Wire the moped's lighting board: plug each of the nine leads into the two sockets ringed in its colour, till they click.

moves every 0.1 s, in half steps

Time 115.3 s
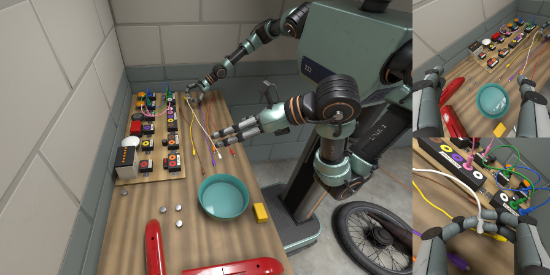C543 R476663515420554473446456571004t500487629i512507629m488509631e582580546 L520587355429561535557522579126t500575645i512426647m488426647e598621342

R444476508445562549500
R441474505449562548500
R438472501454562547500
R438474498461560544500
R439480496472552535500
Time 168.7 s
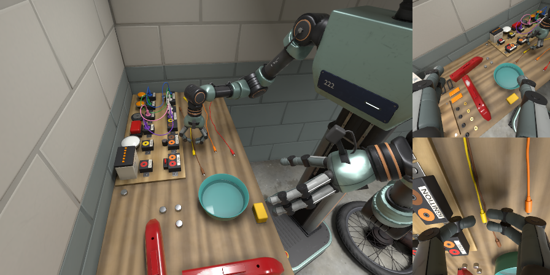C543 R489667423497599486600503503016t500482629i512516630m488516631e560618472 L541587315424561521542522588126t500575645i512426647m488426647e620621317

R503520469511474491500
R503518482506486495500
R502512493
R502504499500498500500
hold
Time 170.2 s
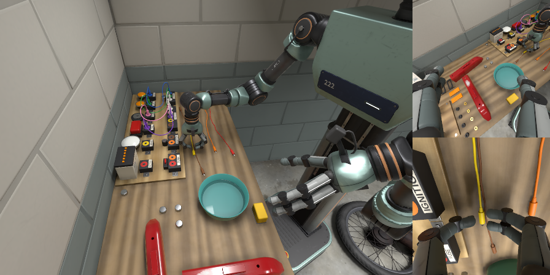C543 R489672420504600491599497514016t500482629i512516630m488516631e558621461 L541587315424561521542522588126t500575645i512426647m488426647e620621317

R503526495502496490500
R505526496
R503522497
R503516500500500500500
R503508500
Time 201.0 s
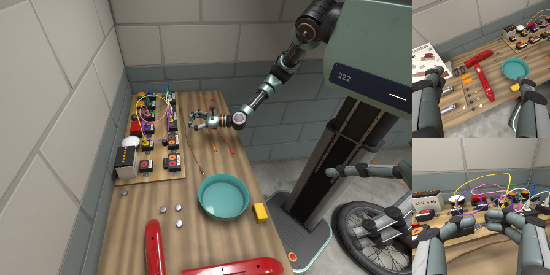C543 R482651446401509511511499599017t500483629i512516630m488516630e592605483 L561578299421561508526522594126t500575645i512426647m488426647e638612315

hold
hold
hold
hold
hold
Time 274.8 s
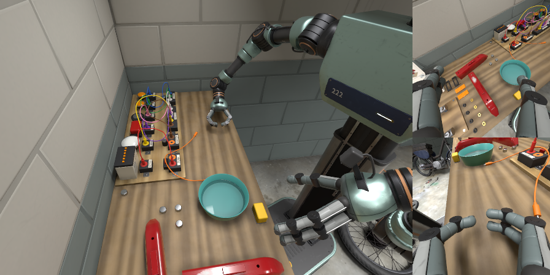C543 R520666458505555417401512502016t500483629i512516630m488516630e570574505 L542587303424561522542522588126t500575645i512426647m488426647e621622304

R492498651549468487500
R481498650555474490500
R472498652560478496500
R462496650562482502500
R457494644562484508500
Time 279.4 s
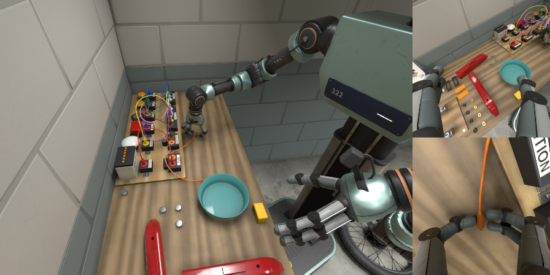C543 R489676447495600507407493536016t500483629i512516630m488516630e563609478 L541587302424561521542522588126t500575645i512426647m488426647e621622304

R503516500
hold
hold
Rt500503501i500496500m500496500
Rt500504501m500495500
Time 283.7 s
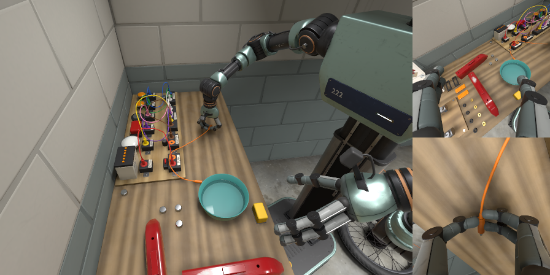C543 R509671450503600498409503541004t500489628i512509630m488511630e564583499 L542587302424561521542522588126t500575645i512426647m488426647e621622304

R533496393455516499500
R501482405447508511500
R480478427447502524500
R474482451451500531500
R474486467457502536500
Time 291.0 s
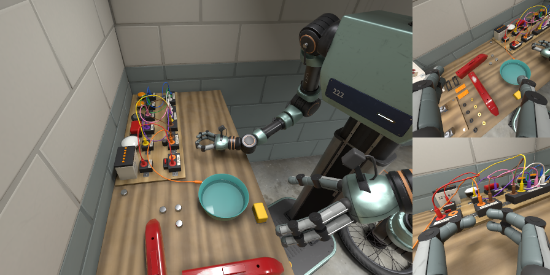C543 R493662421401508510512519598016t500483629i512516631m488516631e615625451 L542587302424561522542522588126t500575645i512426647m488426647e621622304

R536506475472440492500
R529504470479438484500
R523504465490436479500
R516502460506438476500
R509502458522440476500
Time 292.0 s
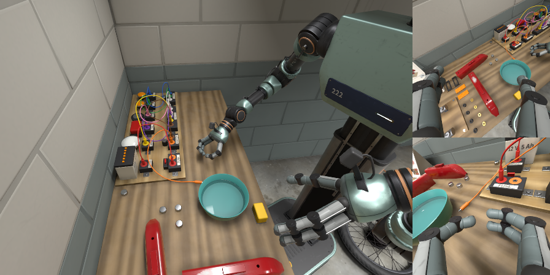C543 R501664401443550435436522574016t500483629i512516631m488516631e594611485 L541587302424561521542522588126t500575645i512426647m488426647e620622304

R493498467524502451500
R490498469526518447500
R487500472528528447500
R487498472531530450500
R488500471535530452500
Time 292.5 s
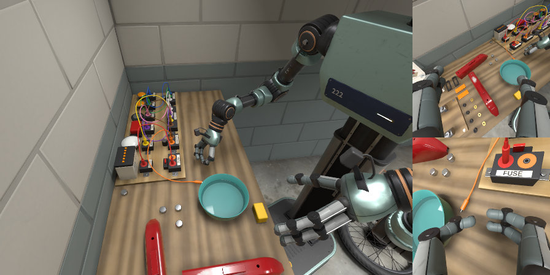C543 R497665393465583457460528587016t500483629i512516631m488516631e582623465 L542587302424561521542522588126t500575645i512426647m488426647e620622304

R489500462539534451500
R488500455543538448500
R490500451542540451500
R490502451539540459500
R491508455531532471500
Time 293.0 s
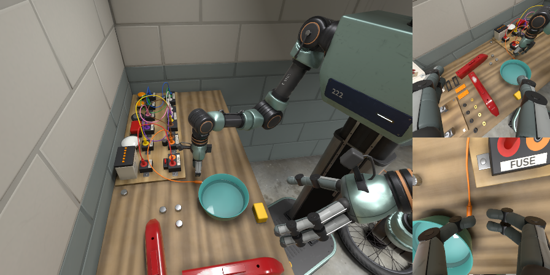C543 R494666383497600496500504600016t500483629i512516631m488516631e564625423 L541587302424561521542522588126t500575645i512426647m488426647e620622304

R492516462521522482500
R495520475512510492500
R498520486
R502514496500500500500
hold
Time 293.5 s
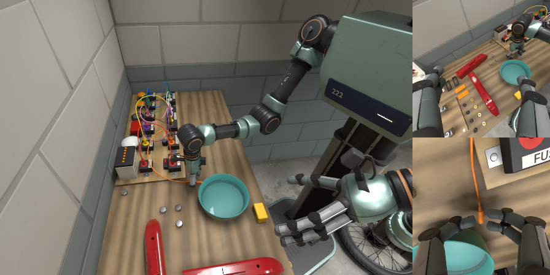C543 R493671377506600506510493599016t500483629i512516631m488516631e559621412 L542587302424561522542522588126t500575645i512426647m488426647e621622304

hold
hold
R501508502
R503518500
R504526502
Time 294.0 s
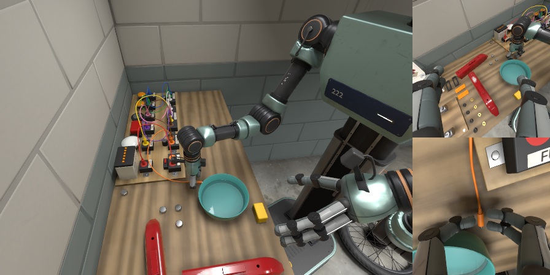C543 R493674377506600506510493599016t500483629i512516631m488516631e559621412 L542587302424561522542522588126t500575645i512426647m488426647e621622304

R503528500
R503524500
R501516502500500500500
hold
R501502502
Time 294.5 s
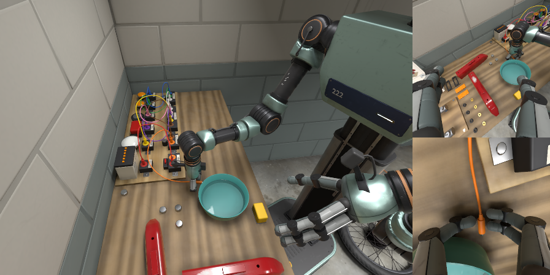C543 R493678377506600506510493599016t500483629i512516631m488516631e559621412 L542587302424561522542522588126t500575645i512426647m488426647e621622304

Rt500503501i500496500m500496500
Rt500504501i500495500m500495500
Ri500495500m500495500
Rt500503501i500495500m500495500
Rt500498501i500495500m500500499
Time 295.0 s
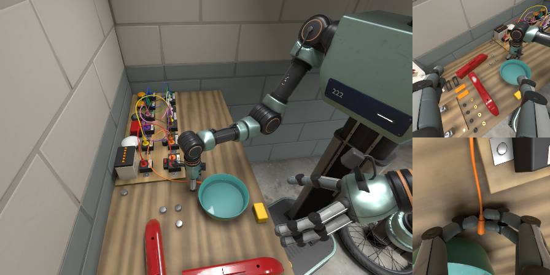C543 R493678377506600506510493599007t500487629i512511631m488512631e559621412 L542587302424561522542522588126t500575645i512426647m488426647e621622304

Ri500495500m500501500
Rt500501499i500498499m500497499
Rt500507497i500495497m500492497
Rt500512493i500492494m500488494
Rt500514492i500490493m500488493
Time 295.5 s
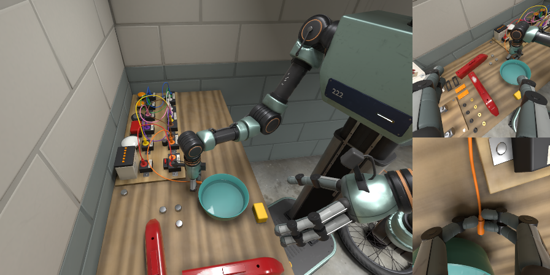C543 R493678377506600506510493599004t500488628i512508630m488510630e559621412 L542587302424561522542522588126t500575645i512426647m488426647e621622304

Ri500490494
Rt500512493
Rm500488494
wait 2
R501486507
R500470516
R512450529500500506500
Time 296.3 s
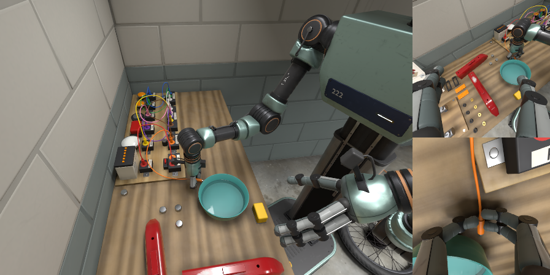C543 R493675379506600506510493599004t500488628i512508630m488510630e559621413 L542587302424561522542522588126t500575645i512426647m488426647e621622304

R526440540498498513500
R536446548492492525500
R536460548488486539500
R533468554486482554500
R522470557483478564500
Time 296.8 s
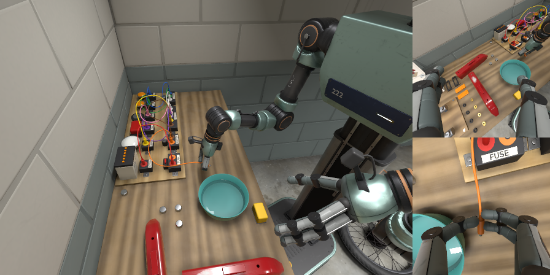C543 R500663391473596496500504600004t500488628i512508630m488510630e579630428 L542587302424561522542522588126t500575645i512426647m488426647e621622304

R500474555485476568500
R476476549484476571500
R460480539486476570500
R454484529486474567500
R451488523485474563500
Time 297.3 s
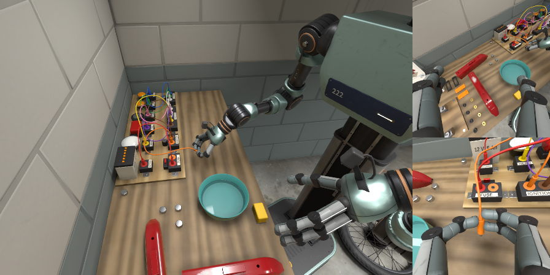C543 R491658401427563474473508596004t500488628i512508630m488510630e598625460 L542587302424561522542522588126t500575645i512426647m488426647e621622304

R449490520484472558500
R449490517486472554500
R454492510489472546500
R460492505491474539500
R461492504490476532500
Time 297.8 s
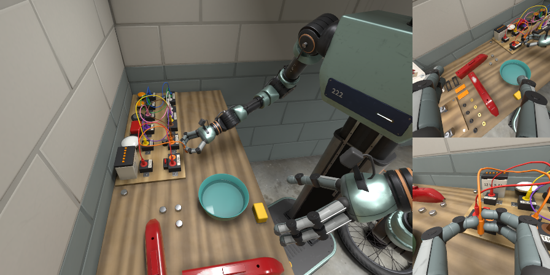C543 R479655404417527450449502586004t500488628i512508630m488510630e593619474 L541587302424561522542522588126t500575645i512426647m488426647e621622304

R464494501492476528500
R466494500492480525500
R466496500493486522500
R465498496494490518500
R465500490496494514500
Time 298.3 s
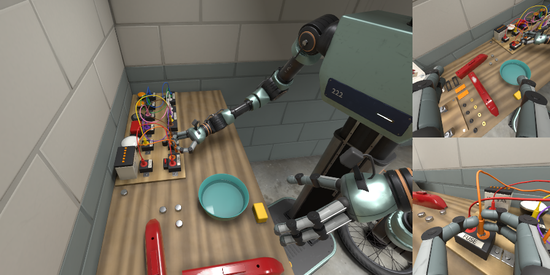C543 R469655403422508438437495578004t500488628i512508630m488510630e583620471 L542587302424561521542522588126t500575645i512426647m488426647e621622304

R472500489496498508500
R482500489498500504500
R492500494
hold
hold
hold
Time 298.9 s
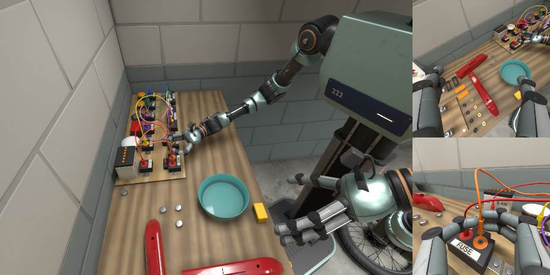C543 R466655401422505437437494577004t500488628i512508630m488510630e579622466 L542587302424561522542522588126t500575645i512426647m488426647e621622304

R502502499t500518488i500485491m500483490
R502508499500502497500t500520486i500484489m500482488
R503512500i500483489m500481488
R503514500500500497500t500520485
R501514502
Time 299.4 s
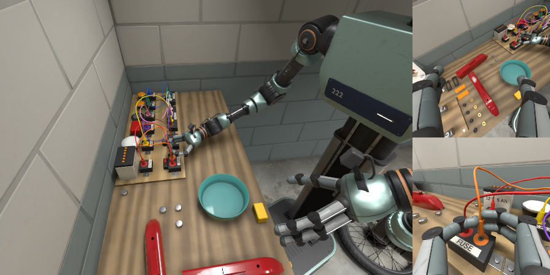C543 R466658401422506438437495578003t500489628i512507630m488510630e579623464 L542587302424561522542522588126t500575645i512426647m488426647e621622304

R501512502
R503514500502500499500
R504518502
R504524505503502497500
R505530509502502496500
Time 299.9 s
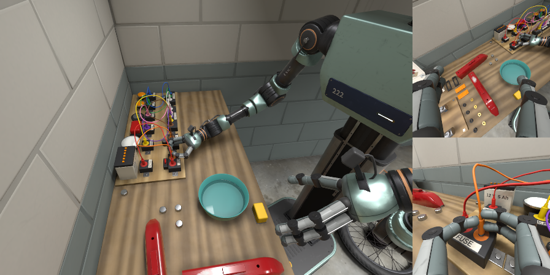C543 R466660401422507437437495578003t500489628i512507630m488510630e579623463 L542587302424561522542522588126t500575645i512426647m488426647e621622304

R505534512503504495500
R504538515505504493500
R504532515
R504532515503502495500
hold
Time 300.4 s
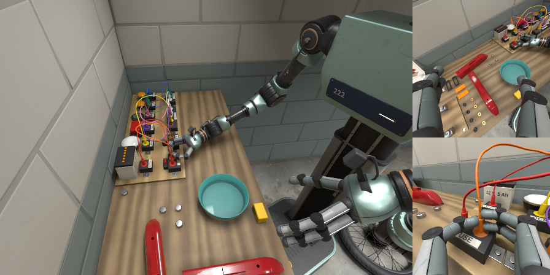C543 R466662401422508438438496578003t500488629i512507629m488509631e578623462 L542587302424561522542522588126t500575645i512426647m488426647e621622304

Rt500521484i500483489m500480487
hold
hold
hold
hold
R502522509503502497500
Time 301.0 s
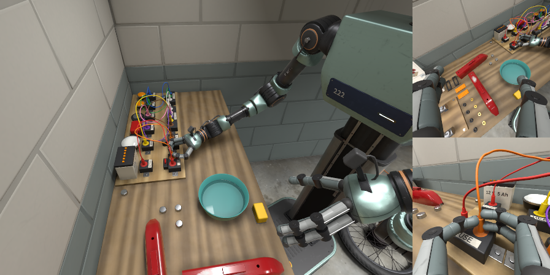C543 R466662402422508438438496578003t500488629i512507629m488509631e578623462 L542587302424561522542522588126t500575645i512426647m488426647e621622304

R501512504500500500500
R500504503498500501500
R500496500500500503500
R499494498
hold
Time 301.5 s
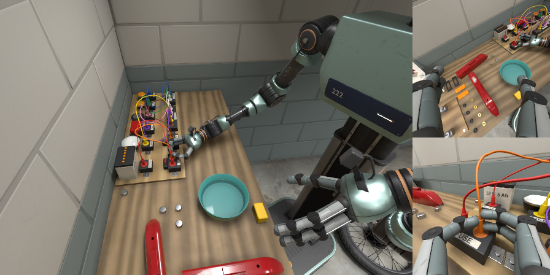C543 R466662401422508438437495578003t500488629i512507629m488509631e579623463 L541587302424561522542522588126t500575645i512426647m488426647e620622304

R500494500t500516489i500489493m500486491
Rt500504496i500500498m500498496
Rt500496500i500508501m500506499
Rt500494501i500509501m500507500
Ri500510502m500507501
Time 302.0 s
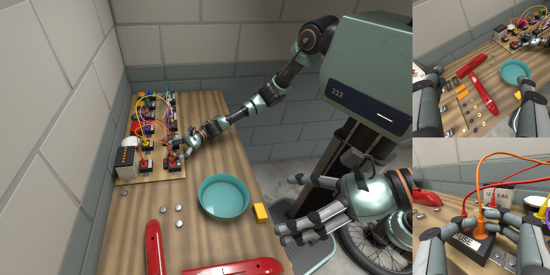C543 R465661401422507438437495578013t500484629i512514630m488514630e579623463 L542587302424561522542522588126t500575645i512426647m488426647e620622304

Rt500496501i500505501m500504501
Rt500499500i500501500m500501500
R506498500
R517498504t500501500i500499500
R535498510500498497500
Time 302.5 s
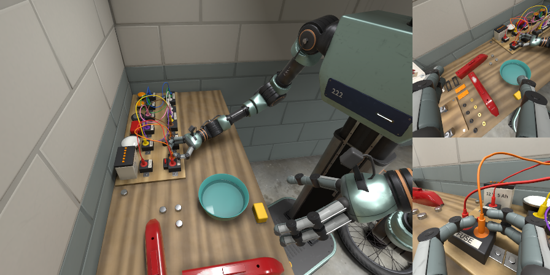C543 R467661402422508438437495578017t500482630i512516630m488516630e580623463 L541587302424561522542522588126t500575645i512426647m488426647e621622304

R566496512502494496500
R594492515500488497500t500496500i500504500m500504500
R623492524499482498500t500487500i500513500m500512500
R642492537497478500500t500486501i500514500m500514500
R640488554497476500500
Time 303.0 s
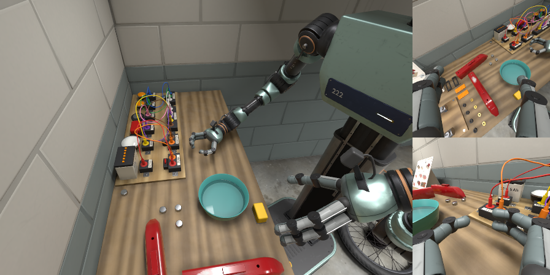C543 R496660408431509428427497569039t500471630i512527631m488527631e594615479 L542587302424561522542522588126t500575645i512426647m488426647e621622304

R630482573496474501500
R598470597494474502500t500498500
R558460618493474504500t500499499
R507448628495478504500t500500499
R463440626497482503500
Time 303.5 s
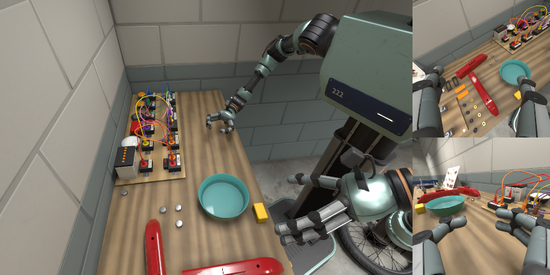C543 R512651435448506415415499552045t500468630i512530631m488531631e589587503 L542587303424561522542522588126t500575645i512426647m488426647e621622304

R429436608500486503500
R417438584503490503500
R421442562505494503500
R434450543504496502500
R456464529501498502500
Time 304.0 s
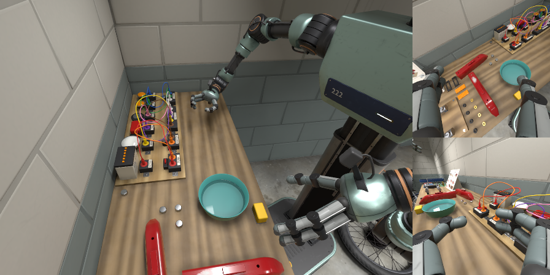C543 R494638453455509411411497545045t500468630i512530631m488531631e564566505 L541587302424561522542522588126t500575645i512426647m488426647e621622304

R478474521
R495486512500500503500
R500492503
hold
hold
hold
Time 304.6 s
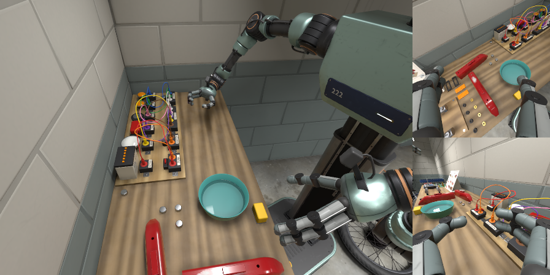C543 R492636455455508411411496544045t500468630i512530631m488531631e561564504 L541587302424561521542522588126t500575645i512426647m488426647e621622304

hold
hold
R504496499
hold
hold
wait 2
